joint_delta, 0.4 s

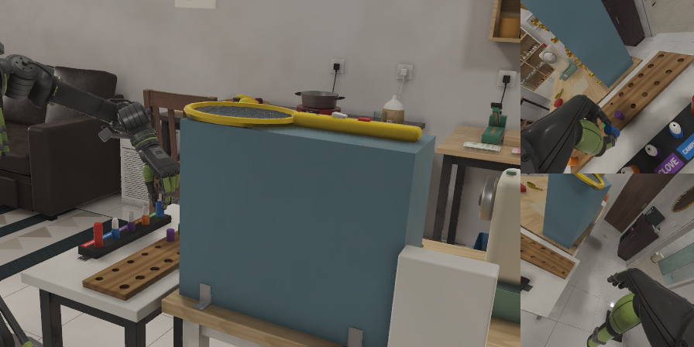R joints 89 36 -62 113 -117 104 -114, 482 -124 287, 0 0 -100, 100 0 0, 96, tips 15 -12 123, 21 106 124, 4 106 125, -13 107 122, -28 104 102. L joints 48 53 -48 107 44 -72 41, 538 265 91, 4 -1 -100, -100 4 -4, 6, tips 15 -31 124, 16 -62 125, 6 -44 66, -10 -40 59, -21 -40 53. Torso joints 342. Base. Camera 1472 -646 538, -55 79 -27, 81 58 4

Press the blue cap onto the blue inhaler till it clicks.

L522429479602446369604494t501494498i501505499m500499498r499498499l500499499 B500500500
